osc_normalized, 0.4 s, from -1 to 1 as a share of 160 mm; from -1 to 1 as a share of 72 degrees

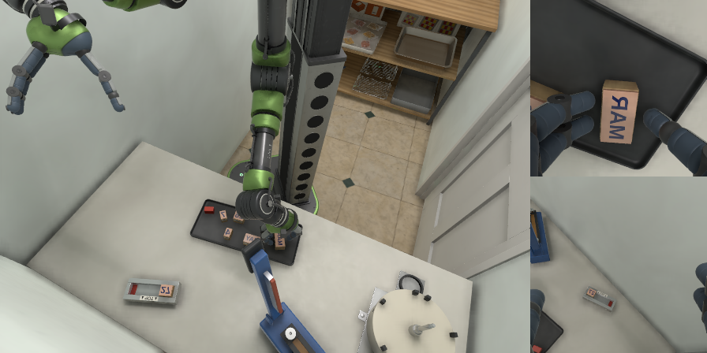R 472 392 542, 6 81 -58, 94 15 31, 126, tips 0 -75 146, 12 74 147, -12 74 147. L 108 509 35, 0 0 -100, -99 16 0, 42, tips 0 30 146, 12 -29 146, -12 -29 146. Base. Camera 231 835 896, -12 -54 -83, -98 21 1

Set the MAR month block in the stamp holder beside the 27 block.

[0.001, 0.002, -0.001, 0.000, 0.000, 0.000, -1.00, 0.000, 0.000, 0.000, 0.000, 0.000, 0.000, 0.000, 0.000, 0.000, 0.006, 0.006, -0.006, 0.000, 0.000, 0.000, 0.47, 0.000, -0.032, 0.000, 0.000, 0.028, 0.000, 0.000, 0.032, 0.000, 0.000, 0.000, 0.000]
